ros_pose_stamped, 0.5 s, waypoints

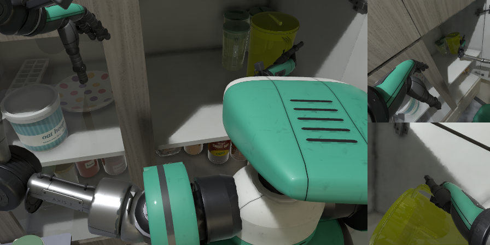R 620 -305 1341, 89 -33 31, -37 -92 9, 0, tips 64 96 79, 22 46 67, 5 47 63, -12 46 59, -29 45 56. L 240 304 1587, 13 -30 -95, -90 36 -23, 96, tips 15 12 123, 21 -106 124, 4 -106 125, -13 -107 122, -28 -104 102. Camera -316 228 1884, 74 -13 -66, -18 -98 -1
right_pose: {position: {x: 0.6204, y: -0.3049, z: 1.3407}, orientation: {x: 0.581, y: -0.076, z: 0.791, w: 0.179}}
right_gripper: {position: 0.0000}
right_thumb: {thumb_x: 0.0643, thumb_y: 0.0964, thumb_z: 0.0793}
right_index: {index_x: 0.0220, index_y: 0.0456, index_z: 0.0668}
right_middle: {middle_x: 0.0047, middle_y: 0.0470, middle_z: 0.0631}
right_ring: {ring_x: -0.0120, ring_y: 0.0462, ring_z: 0.0588}
right_little: {little_x: -0.0289, little_y: 0.0453, little_z: 0.0559}
left_pose: {position: {x: 0.2400, y: 0.3043, z: 1.5871}, orientation: {x: 0.544, y: -0.823, z: 0.162, w: 0.030}}
left_gripper: {position: 0.0960}
left_thumb: {thumb_x: 0.0151, thumb_y: 0.0120, thumb_z: 0.1231}
left_index: {index_x: 0.0211, index_y: -0.1057, index_z: 0.1242}
left_middle: {middle_x: 0.0040, middle_y: -0.1062, middle_z: 0.1253}
left_ring: {ring_x: -0.0125, ring_y: -0.1069, ring_z: 0.1215}
left_little: {little_x: -0.0281, little_y: -0.1044, little_z: 0.1022}

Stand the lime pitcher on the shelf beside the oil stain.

right_pose: {position: {x: 0.6002, y: -0.2608, z: 1.3419}, orientation: {x: 0.583, y: -0.039, z: 0.802, w: 0.124}}
right_thumb: {thumb_x: 0.0641, thumb_y: 0.0951, thumb_z: 0.0798}
right_index: {index_x: 0.0221, index_y: 0.0463, index_z: 0.0648}
right_middle: {middle_x: 0.0047, middle_y: 0.0477, middle_z: 0.0611}
right_ring: {ring_x: -0.0120, ring_y: 0.0468, ring_z: 0.0578}
right_little: {little_x: -0.0289, little_y: 0.0453, little_z: 0.0547}
left_pose: {position: {x: 0.2395, y: 0.3045, z: 1.5871}, orientation: {x: 0.544, y: -0.823, z: 0.163, w: 0.030}}
